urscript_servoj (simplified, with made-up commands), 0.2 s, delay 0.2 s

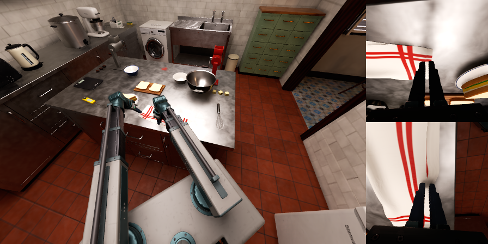R joints 1 39 40 4 -76 -31, 587 -161 18, 24 7 -97, -49 87 -6, 8. L joints -13 122 122 18 -70 -34, 742 -66 36, 27 -37 -89, 71 70 -8, 6. Torso joints 660. Camera 28 -38 705, 54 -31 -78, -49 -87 0
right: servoj([0.0139, 0.039, 0.040, 0.0737, -1.3300, -0.5441])
right: rq_move(230)
left: servoj([-0.2321, 0.122, 0.122, 0.3224, -1.2152, -0.5968])
left: rq_move(236)
set_torso([0.660])

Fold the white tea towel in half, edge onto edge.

right: servoj([0.0376, 0.029, 0.030, 0.1313, -1.2490, -0.5817])
right: rq_move(227)
left: servoj([-0.2318, 0.122, 0.122, 0.3234, -1.2145, -0.5975])
left: rq_move(229)
